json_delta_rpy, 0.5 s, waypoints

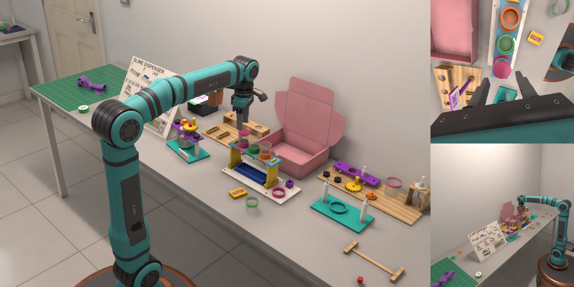R 605 12 1025, 0 0 -100, -92 -39 0, 56. Base. Camera -519 -999 1838, 60 62 -51, 72 -69 0

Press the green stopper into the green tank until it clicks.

{"arm": {"position": {"x": -26.1, "y": 81.5, "z": 52.2}, "rotation": {"roll": -0.1, "pitch": 0.0, "yaw": 0.0}, "grip": 0.60}}
